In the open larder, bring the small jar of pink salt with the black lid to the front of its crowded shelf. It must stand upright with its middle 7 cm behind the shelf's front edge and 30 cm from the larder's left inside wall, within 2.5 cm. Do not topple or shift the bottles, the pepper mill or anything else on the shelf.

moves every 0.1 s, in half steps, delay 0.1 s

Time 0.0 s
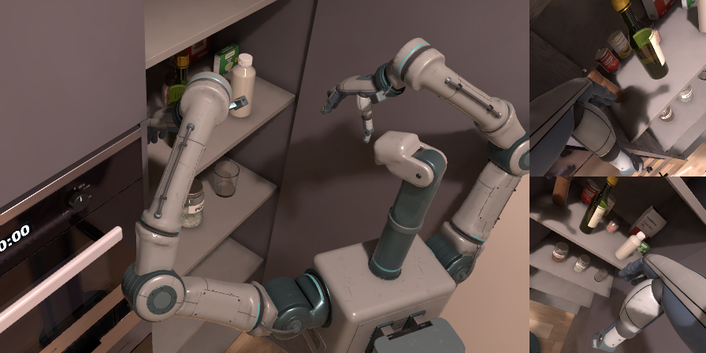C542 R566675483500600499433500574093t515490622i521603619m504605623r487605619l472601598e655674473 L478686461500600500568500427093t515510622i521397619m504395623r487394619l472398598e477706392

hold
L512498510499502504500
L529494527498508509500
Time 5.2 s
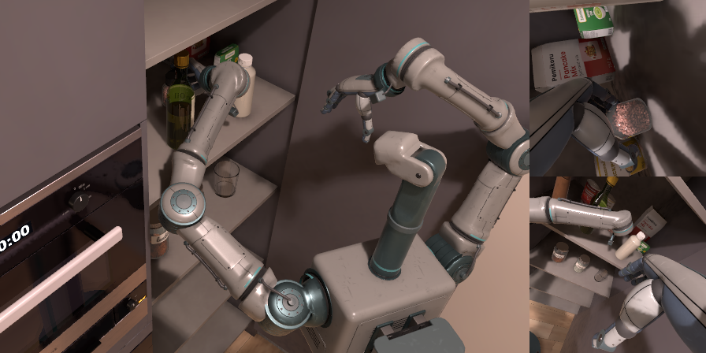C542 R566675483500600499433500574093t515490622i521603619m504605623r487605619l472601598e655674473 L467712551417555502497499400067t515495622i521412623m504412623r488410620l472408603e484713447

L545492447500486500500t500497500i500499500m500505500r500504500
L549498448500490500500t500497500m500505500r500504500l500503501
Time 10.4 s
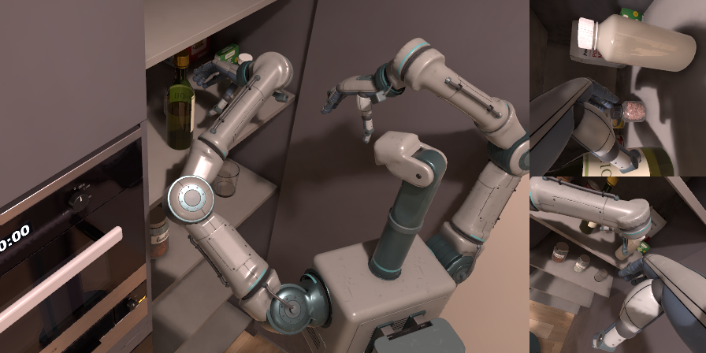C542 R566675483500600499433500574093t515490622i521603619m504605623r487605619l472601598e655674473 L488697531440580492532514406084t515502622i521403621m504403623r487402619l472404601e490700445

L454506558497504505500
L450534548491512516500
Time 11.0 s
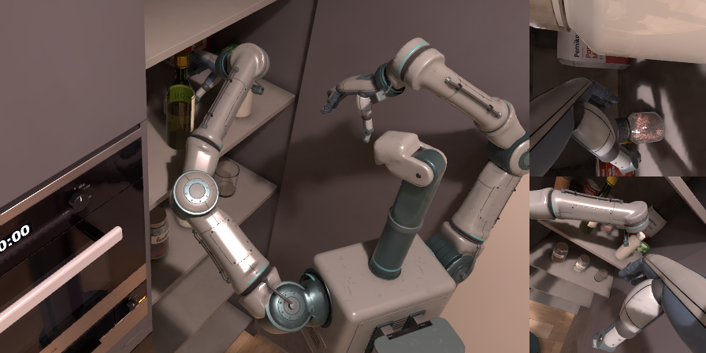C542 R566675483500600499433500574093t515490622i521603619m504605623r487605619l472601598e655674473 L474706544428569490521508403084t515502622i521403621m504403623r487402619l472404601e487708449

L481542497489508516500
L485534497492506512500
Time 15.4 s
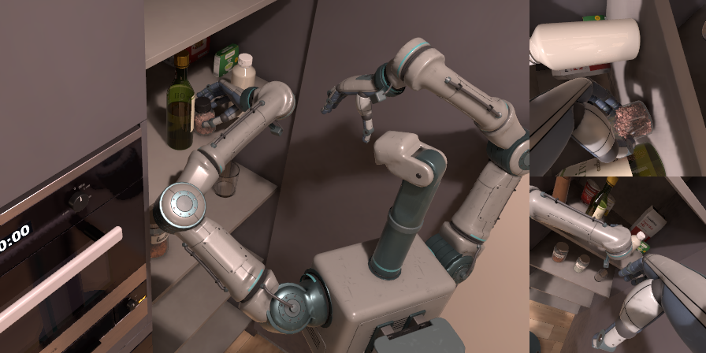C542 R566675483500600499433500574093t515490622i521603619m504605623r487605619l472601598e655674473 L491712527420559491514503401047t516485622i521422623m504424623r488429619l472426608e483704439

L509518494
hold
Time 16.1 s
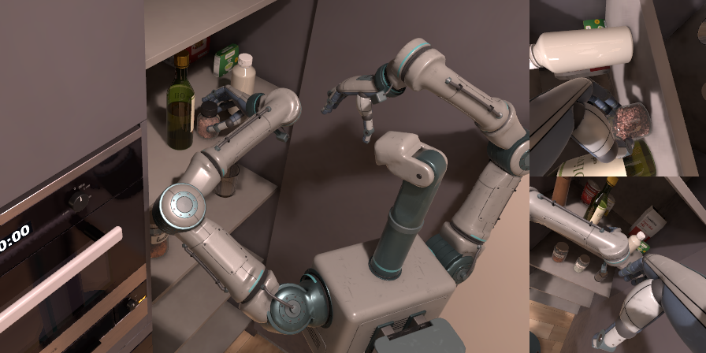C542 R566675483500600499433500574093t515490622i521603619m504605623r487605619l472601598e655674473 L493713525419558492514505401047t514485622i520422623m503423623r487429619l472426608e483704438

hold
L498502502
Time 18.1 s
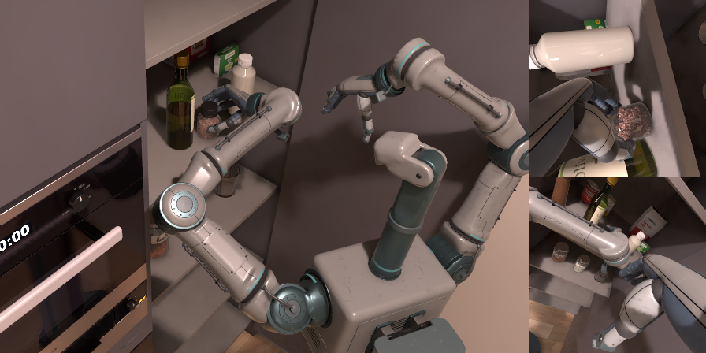C542 R566675483500600499433500574093t515490622i521603619m504605623r487605619l472601598e655674473 L493713525419558491514505401058t514490622i521417623m504418623r487422620l472421607e483704438

Lt500513499i500487498r500480500l501486496
Lt500507500m500491500l500492497
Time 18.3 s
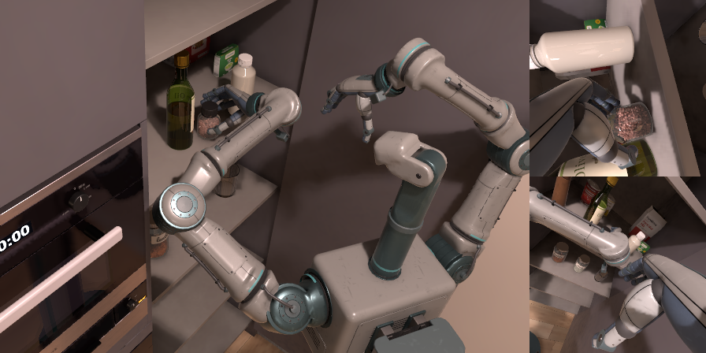C542 R566675483500600499433500574093t515490622i521603619m504605623r487605619l472601598e655674473 L493713525419558491514505401081t515501622i521406622m504405623r487407620l473410604e483704438

Ll499494497
hold
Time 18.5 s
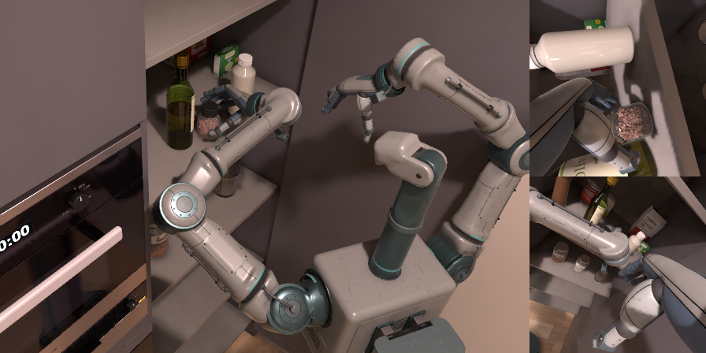C542 R566675483500600499433500574093t515490622i521603619m504605623r487605619l472601598e655674473 L493713525419558491514505401084t514503622i521404621m504403623r487403620l473406602e483704438

L500494500497500494500
L498482498496498489500
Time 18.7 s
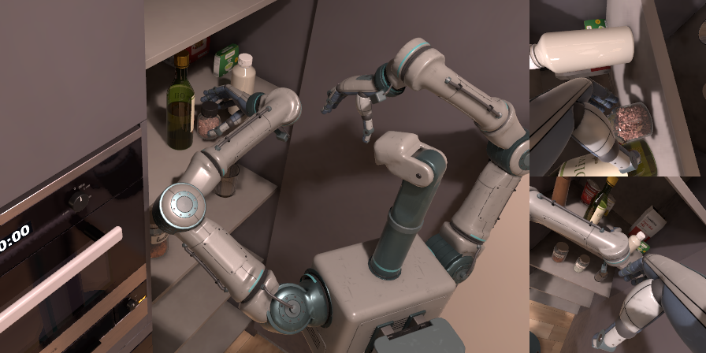C542 R566675483500600499433500574093t515490622i521603619m504605623r487605619l472601598e655674473 L493712525420559491514504401084t514503622i521404621m504403623r487403620l472404601e483704438

L499460494499496484500
L502430489500496480500
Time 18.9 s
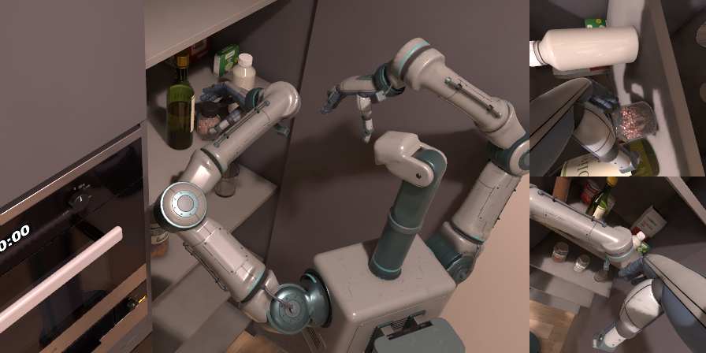C542 R566675483500600499433500574093t515490622i521603619m504605623r487605619l472601598e655674473 L492709525424564489516502401084t514502622i521404621m504403623r487403620l472404601e484702438

L512408490501496475500
L530404488501496471500t501499500
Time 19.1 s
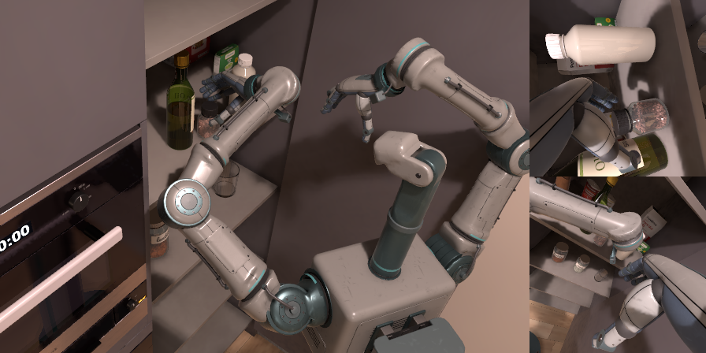C542 R566675483500600499433500574093t515490622i521603619m504605623r487605619l472601598e655674473 L494699524430571488517501402084t514502622i521404621m504403623r487403620l472404601e488698439

L549418491497494472500
L565442498496494476500
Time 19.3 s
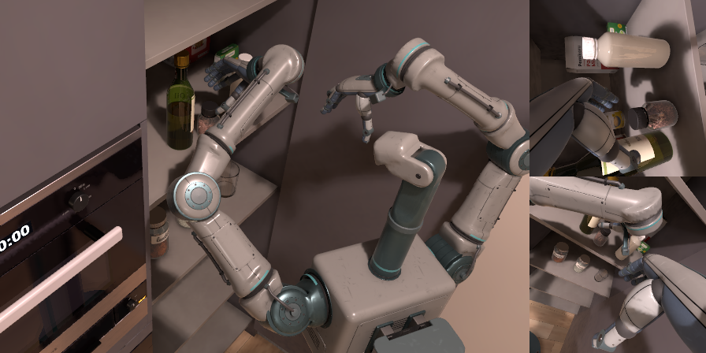C542 R566675483500600499433500574093t515490622i521603619m504605623r487605619l472601598e655674473 L499690522439578486519498402083t515502622i521404621m504403623r487403620l472403601e494693441

L568470504497496482500
L560490503498498488500
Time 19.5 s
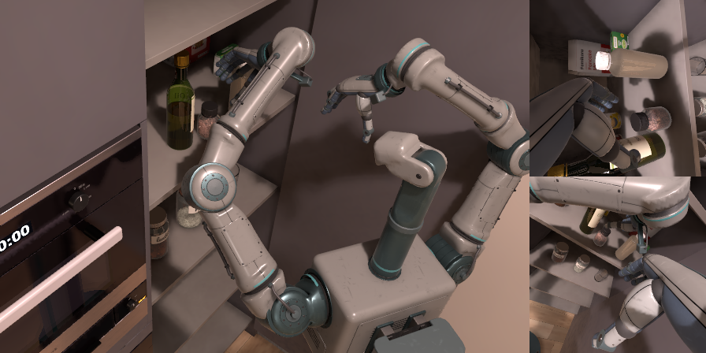C542 R566675483500600499433500574093t515490622i521603619m504605623r487605619l472601598e655674473 L507686522445582484521495402083t515501622i521404621m504403623r487403620l472403601e499689443

L541498500499500494500
L516500499
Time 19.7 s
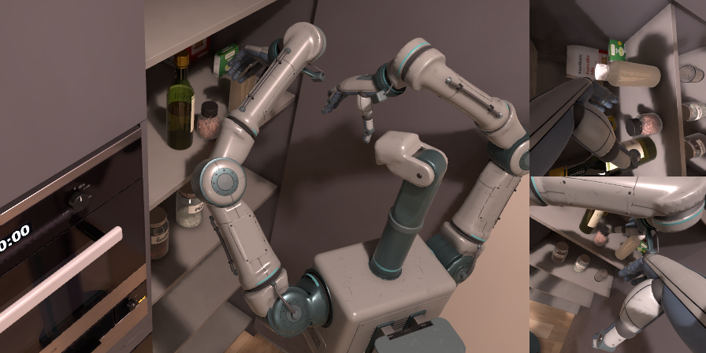C542 R566675483500600499433500574093t515490622i521603619m504605623r487605619l472601598e655674473 L512686522447583483521494402083t515501622i521404621m504403623r487403620l472403601e502688444

hold
hold
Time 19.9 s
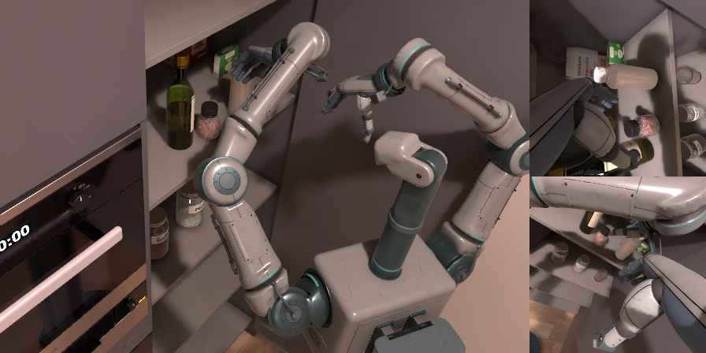C542 R566675483500600499433500574093t515490622i521603619m504605623r487605619l472601598e655674473 L512686522447583483521494402083t515501622i521404621m504403623r487403620l472403601e502688444

hold
hold
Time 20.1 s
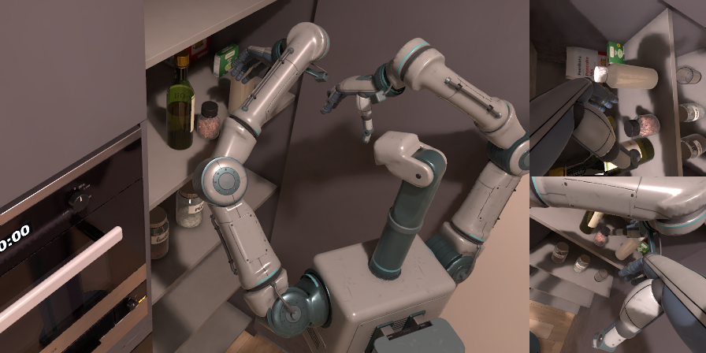C542 R566675483500600499433500574093t515490622i521603619m504605623r487605619l472601598e655674473 L512686522447583484521494402083t515501622i521404621m504403623r487403620l472403601e502688444

hold
hold
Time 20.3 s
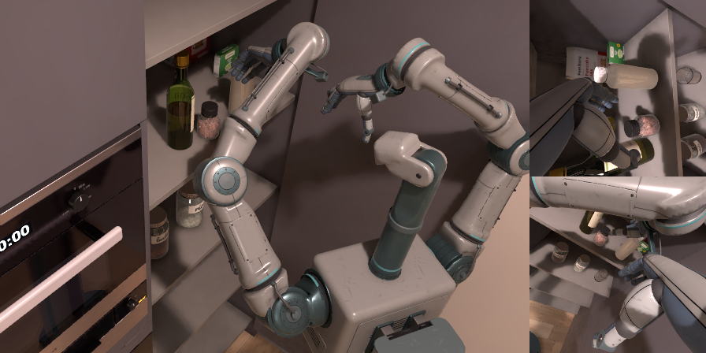C542 R566675483500600499433500574093t515490622i521603619m504605623r487605619l472601598e655674473 L512686522447583483521494402083t515501622i521404621m504403623r487403620l472403601e502688444

hold
hold
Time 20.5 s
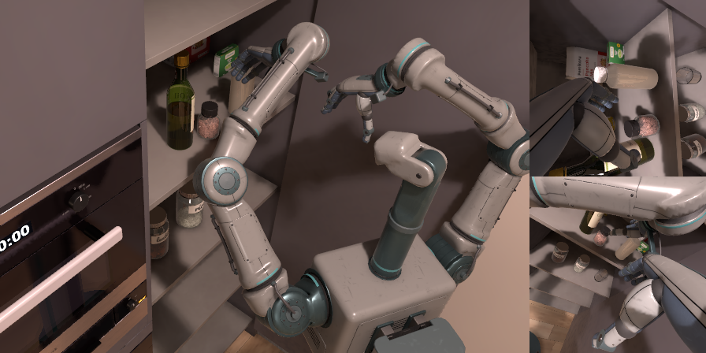C542 R566675483500600499433500574093t515490622i521603619m504605623r487605619l472601598e655674473 L512686522447583484521494402083t515501622i521404621m504403623r487403620l472403601e502688444

hold
hold
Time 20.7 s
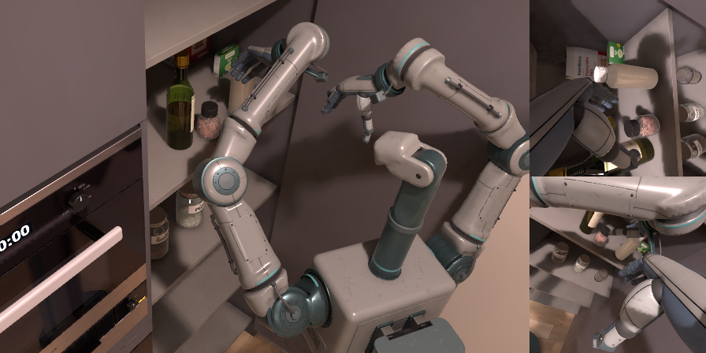C542 R566675483500600499433500574093t515490622i521603619m504605623r487605619l472601598e655674473 L512686522447583483521494402083t515501622i521404621m504403623r487403620l472403601e502688444

hold
hold
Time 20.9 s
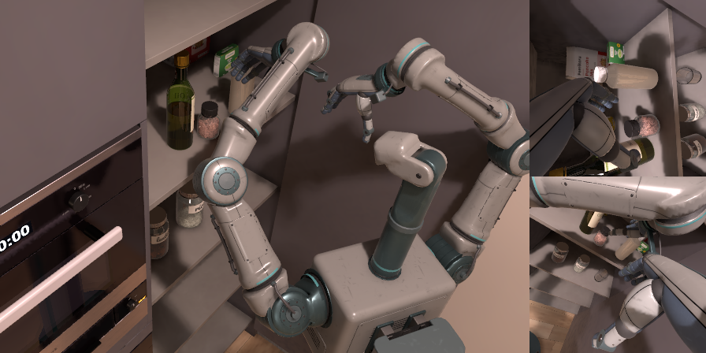C542 R566675483500600499433500574093t515490622i521603619m504605623r487605619l472601598e655674473 L512686522447583483521494402083t515501622i521404621m504403623r487403620l472403601e502688444

done
